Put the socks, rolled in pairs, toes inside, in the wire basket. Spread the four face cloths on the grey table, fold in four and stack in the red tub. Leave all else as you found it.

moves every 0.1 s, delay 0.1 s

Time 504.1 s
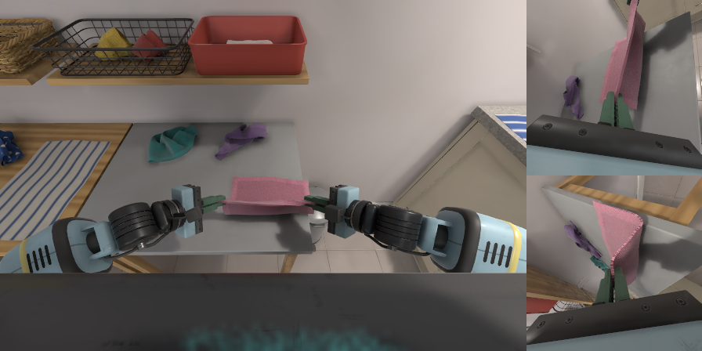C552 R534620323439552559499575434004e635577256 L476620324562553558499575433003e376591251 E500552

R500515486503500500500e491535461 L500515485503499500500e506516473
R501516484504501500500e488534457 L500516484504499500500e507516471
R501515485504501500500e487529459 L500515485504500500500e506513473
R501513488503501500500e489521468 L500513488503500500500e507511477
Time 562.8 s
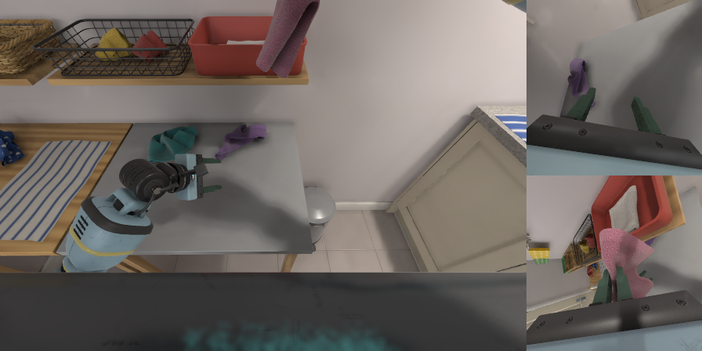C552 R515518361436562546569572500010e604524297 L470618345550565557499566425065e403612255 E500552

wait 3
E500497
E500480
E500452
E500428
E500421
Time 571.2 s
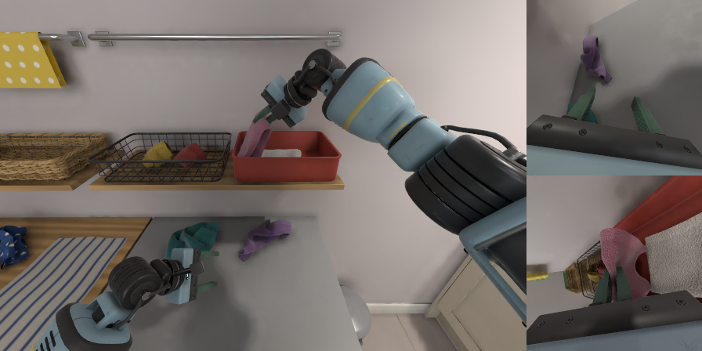C530 R501538393436561546569573500010e566533303 L470626341550564558499567426065e403620250 E500530

R514515500500500492500
R514514500500500491500
R515514500500500491500
R515513499500500491500
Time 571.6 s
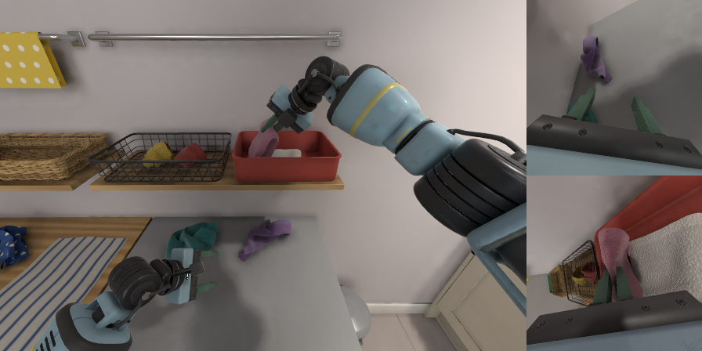C530 R507545393443568546577564499010e569534303 L470626341550564558499567426065e403620250 E500530

R516514500500500491500
R515513500500500492500
R515512500500500492500
R515511500500500491500
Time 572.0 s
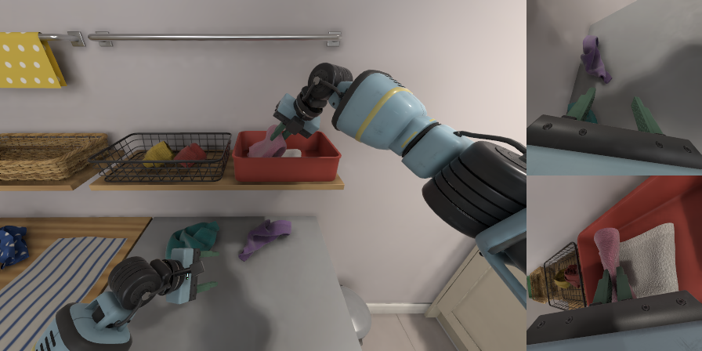C530 R514551393452575546584554499009e573535303 L470626341550564558499567426065e403620250 E500530

R514510500500500492500
R514510500500500492500
R513509500500500493500
R510506500500500495500
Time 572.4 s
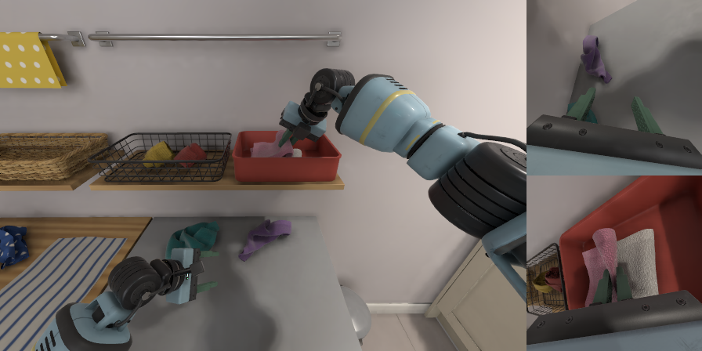C530 R520555393461580546590544499009e575535302 L470626341550564558499567426065e403620250 E500530

R505503500500500497500
hold
hold
hold
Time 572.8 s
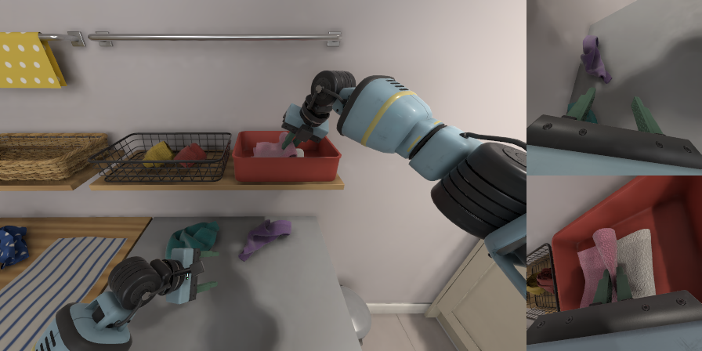C530 R522556393464581546591541499009e576535302 L470626341550564558499567426065e403620250 E500530

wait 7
R502501500500500499500
R504501500500500498500
R506502499500500497500
R506503499500500497500
R505503500
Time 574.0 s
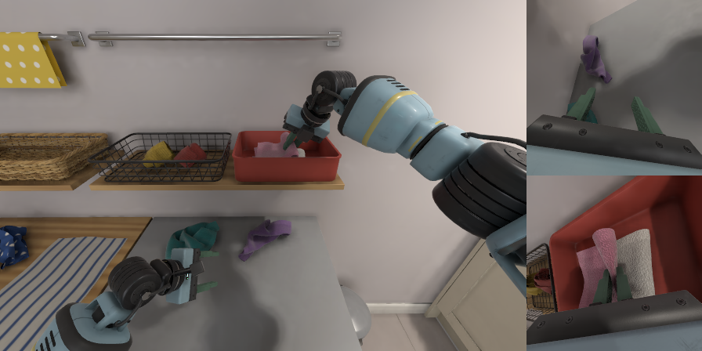C530 R524557393465582546592539499009e576535302 L470626341550564558499567426065e403620250 E500530

R504502500499500498500
R502501500
hold
hold
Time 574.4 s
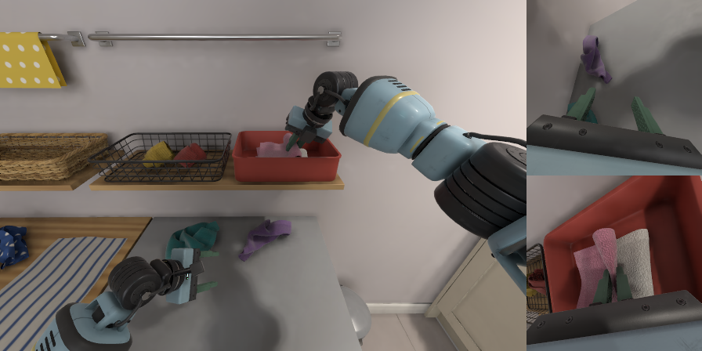C530 R525558393467583545593537499009e577535302 L470626341550564558499567426065e403620250 E500530

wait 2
R500500500500500500510
R501500500500500500518
hold
R501499500501501500509
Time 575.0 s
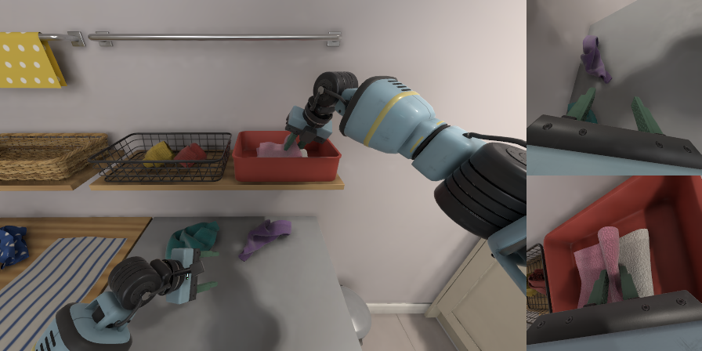C530 R526558393467583545593538499027e577535302 L470626341550564558499567426065e403620250 E500530

R501499500
R502499500500500500505
R502498500
R503497501
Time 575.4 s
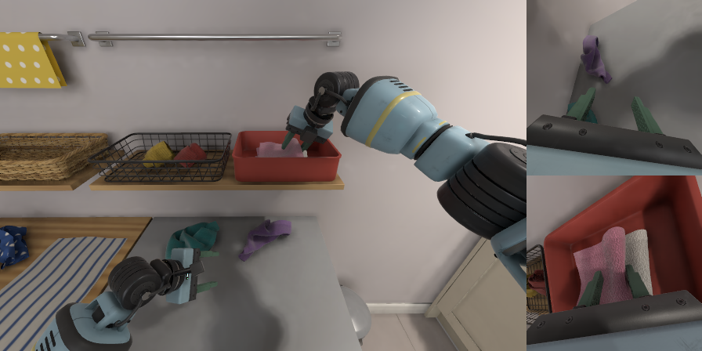C530 R526558393467583546593537499041e578535302 L470626341550564558499567426065e403620250 E500530

R505495500
R507493500500500500505
R509492500
R509491500
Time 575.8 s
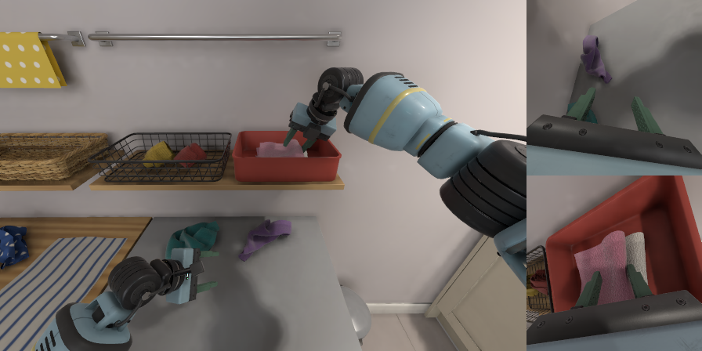C530 R528555393467582546593538499046e578534302 L470626341550564558499567426065e403620250 E500530

R507489500
R505488499
R504487498
R505486498
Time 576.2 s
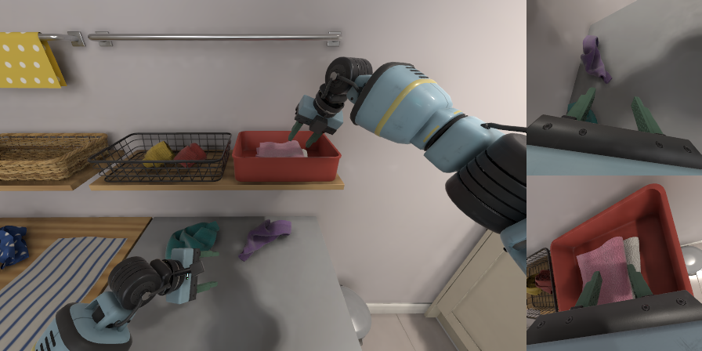C530 R531551393467582546593538499046e579531301 L470626341550564558499567426065e403620250 E500530

R504485498
R503483497
R503480495
R503479494
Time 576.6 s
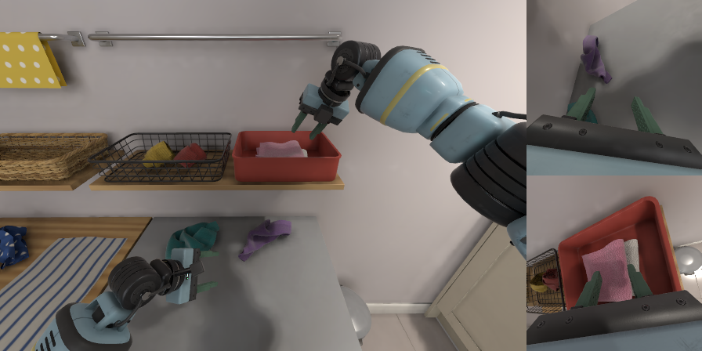C530 R533544391467582546593538499046e578528300 L470626341550564558499567426065e403620250 E500530

R502482495
R501488496
R501493498
hold
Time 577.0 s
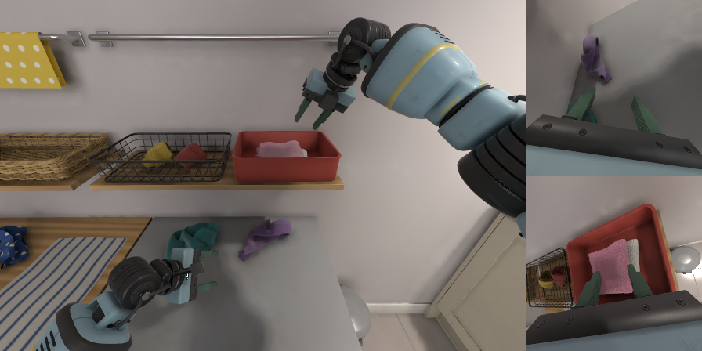C530 R534536389467582546593538499046e578524299 L470626341550564558499567426065e403620250 E500530

hold
hold
B499498500
B496492500
B492485501
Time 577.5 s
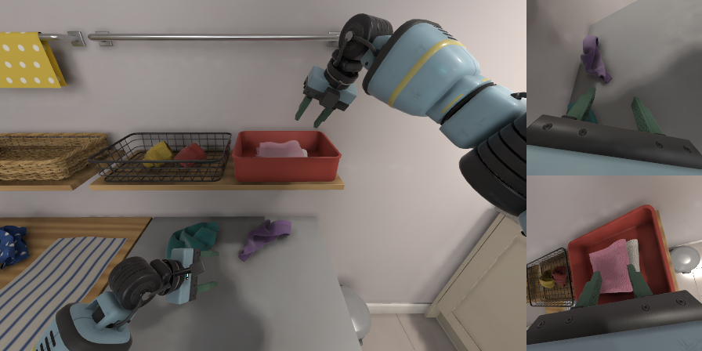C530 R534535389467582546593538499046e578523299 L471626341551564557499567426065e403620250 E500530

B488477501
B485472501
B483469501
B483470501
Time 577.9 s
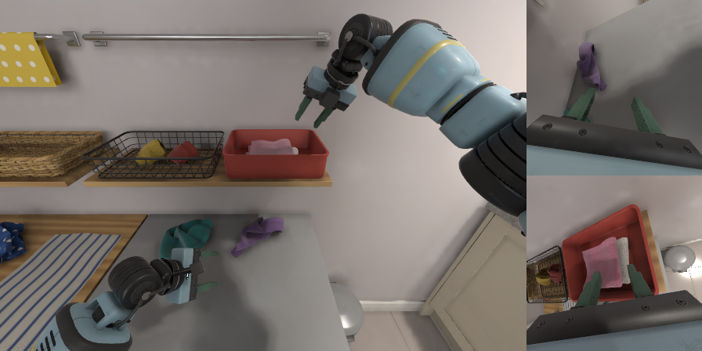C530 R534536389467583546593538499046e578523299 L470626341551564557499567426065e403620250 E500530

B485472501
B488476500
B491482500
B495490500
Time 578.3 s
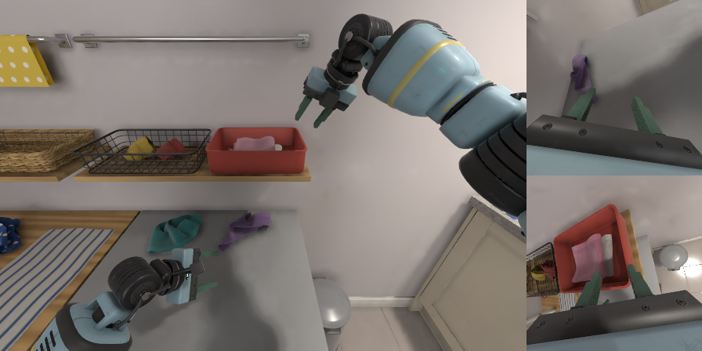C530 R534535389467582546593538499046e577523299 L470626341550564558499567426065e402620251 E500530

hold
hold
hold
R500500500
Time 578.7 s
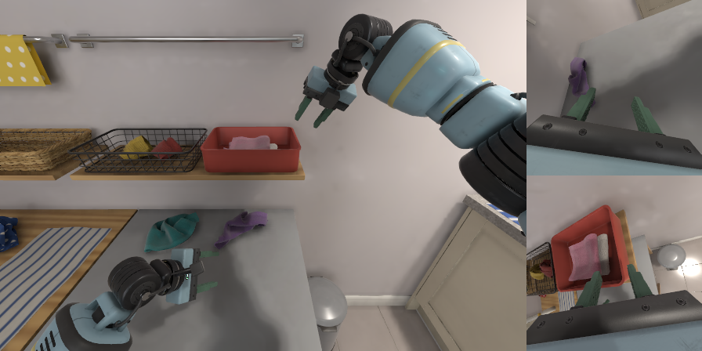C530 R534536389467582546593538499046e578523299 L470626341550564558499567426065e403620250 E500530

hold
hold
hold
hold
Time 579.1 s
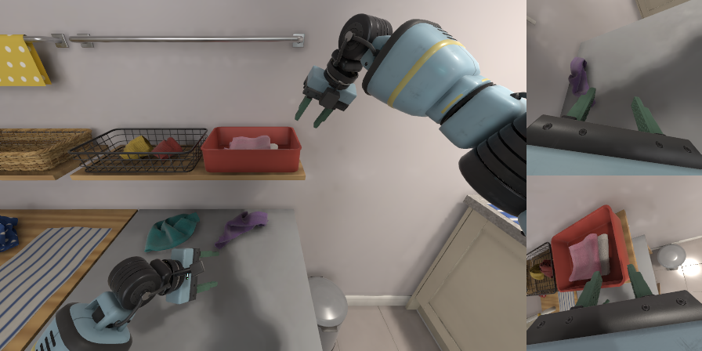C530 R534535389467582546593538499046e577523299 L470626341550564558499567426065e403620250 E500530

hold
hold
E500507
E500528
E500556
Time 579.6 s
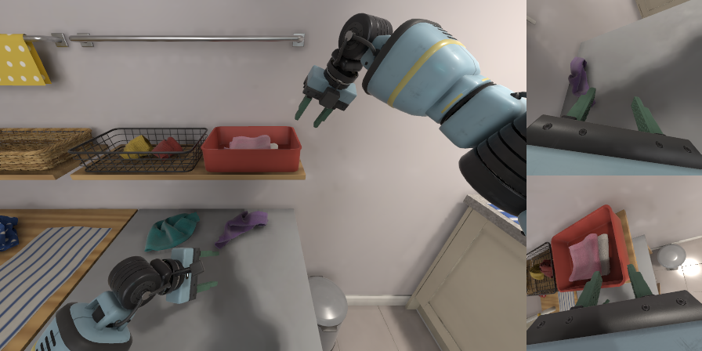C530 R534535389467582546593538499046e578523299 L470626341550564558499567426065e403620250 E500530

E500577
E500577
E500555
hold
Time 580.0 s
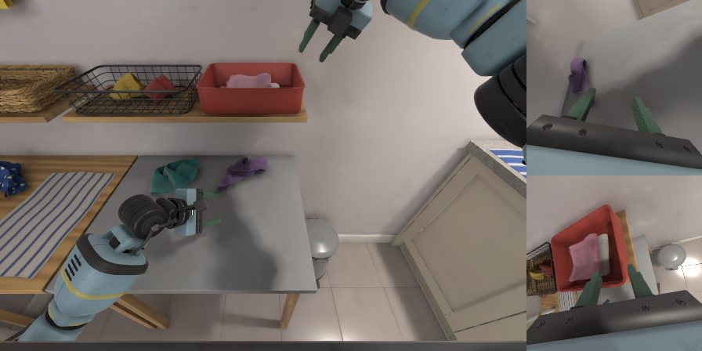C546 R534530392467582546593538499046e578517302 L470620344550564558499567426065e403614253 E500546

hold
hold
hold
hold
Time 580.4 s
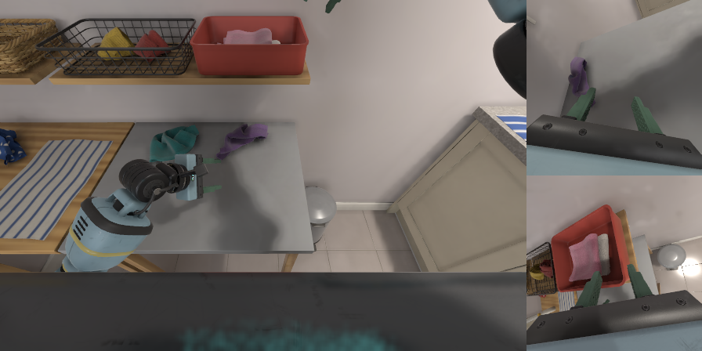C552 R534528393467582546593538499046e578515303 L470618345550564558500567426065e403612254 E500552

hold
R503500493500500501500 L500500501500500500497
R507501485501500502500 L500501501500500500494
R513502477502501503500 L500501502
R516503470502501504500 L500501503500500500496
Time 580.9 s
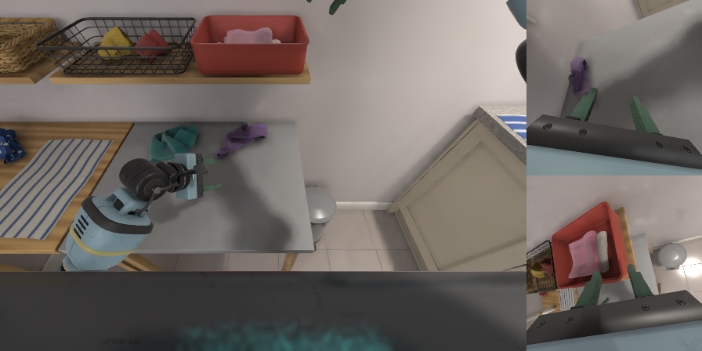C552 R536528389466581547592539499046e585517302 L470618346550564558500567426059e403612254 E500552

R516504465502501505500 L499502504
R515506462503501506500 L498503504500500500497
R512506466503502506500 L498503506
R508507474502502507500 L498503507501500500496
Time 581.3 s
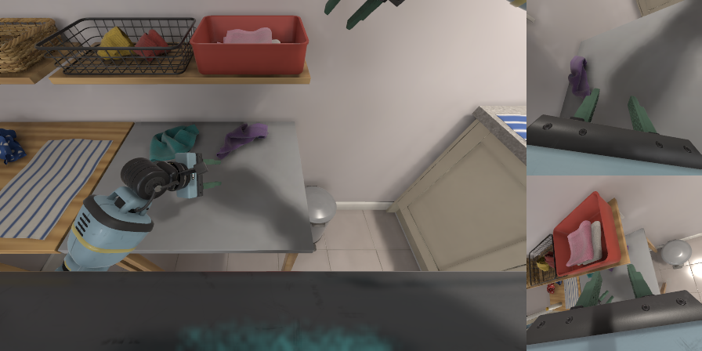C552 R543530373461576552589546499046e607523295 L470619347551564557499567426052e403612255 E500552

R503512481500503507500 L498505508
R500518485497504508500 L498505508500500500496
R498522488495506509500 L498504509
R499528489494507509503 L497505509500500500497
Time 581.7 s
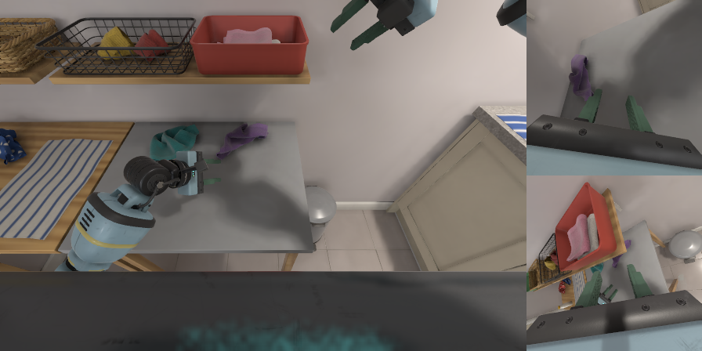C552 R544536365456572553583556493046e618529289 L469621351551564558499567426044e404612256 E500552

R499534490494508510500 L497505510
R498538490494508511500 L498505511501500500496
R497541491493509512500e513520489 L498506511
R497542493493509512500e512519489 L497506510500500500496
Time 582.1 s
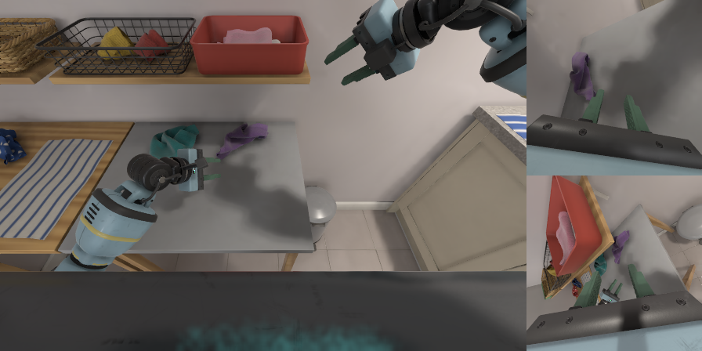C552 R543552361451570553571567478049e624538285 L468623356551564558499568427037e404611259 E500552

R498542494494509512500 L497506511
R498542495493509512500 L497506511501500500497
R497539497493508512500 L497506511
R497537499494508511500 L496506511500500500496
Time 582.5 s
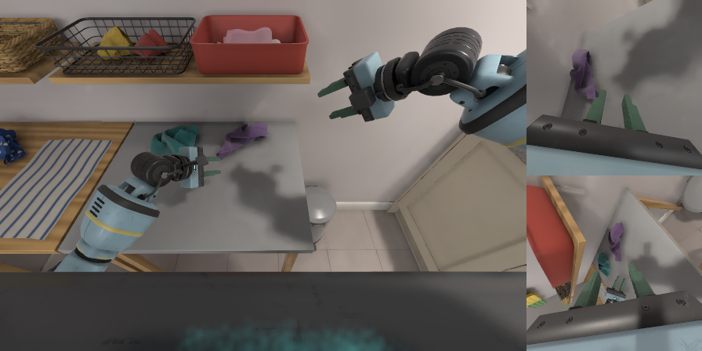C552 R542570359446565553553575461049e628547280 L467626360551563559499568427030e406611261 E500552

R496535501494509511500 L497506511
R494534504493510512500e499517497 L497506512501500500496
R493535507493510513500e496518500 L497506511
R492535509493510514500 L497505510500499500497
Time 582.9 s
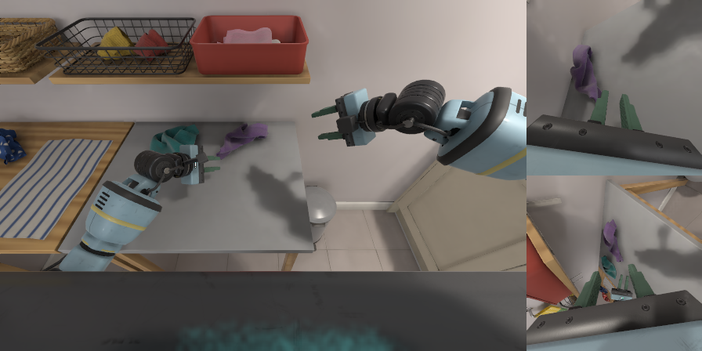C552 R540586360442560555532579448049e629556278 L465629366551563559499569427022e407610264 E500552

R492536511492510513500 L498506510
R491531514494509512500 L498504510501500500496
R490532515495508510500 L497506509
R490531515495507508500e485518507 L497506509500500500496
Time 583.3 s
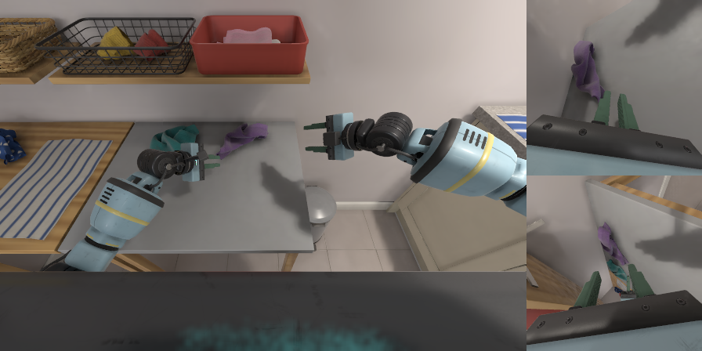C552 R536602365439555558509577436049e624566279 L464631370551563559500569428015e408609266 E500552

R490527516497505506500 L498504508
R490525517 L499504507
R489525520 L499504506
R487524525500500500500 L498502506501500500496
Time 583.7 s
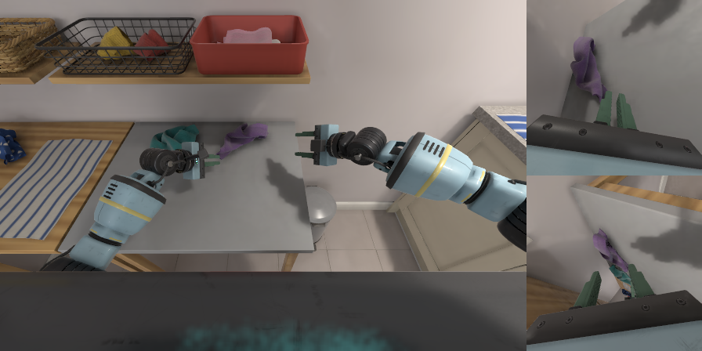C552 R531614373439552559500575434049e617573283 L463633373551563559500569427011e410608268 E500552

R485523528 L498503505
R486520529 L499502504500500500495
R489516524 L499501502
R492511517 L500501501
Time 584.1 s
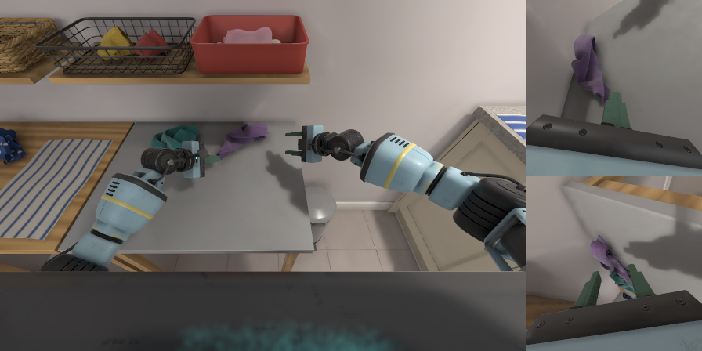C552 R525623385439552559500575433049e604577291 L463634375551562560500569428000e411608269 E500552

R496505509 L500501501
hold
hold
hold
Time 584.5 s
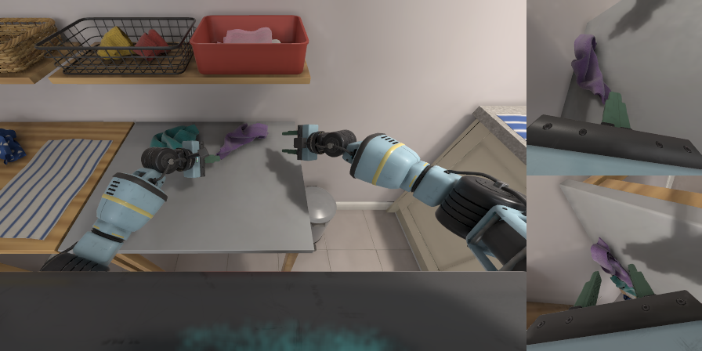C552 R524625389439552559499575433049e598579293 L463634376551562559499569428000e411608270 E500552

L502501503
L504503506
L506505511
L508506515
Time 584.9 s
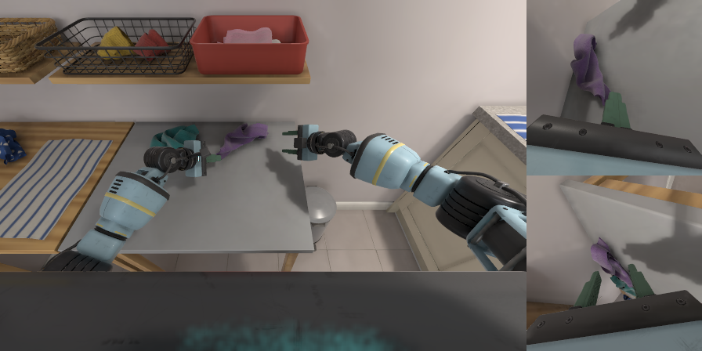C552 R524625388439552559499575433049e598579293 L464635377551562559499569428000e412607271 E500552

L508506516501500501500
L507506515
L504506513
L503506512
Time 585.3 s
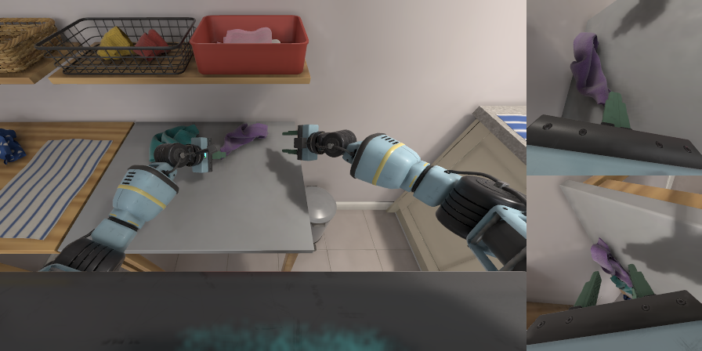C552 R524625388439552559499575433049e598579293 L467638384551562560499570428000e417605277 E500552

L501505509
L501503507
hold
hold
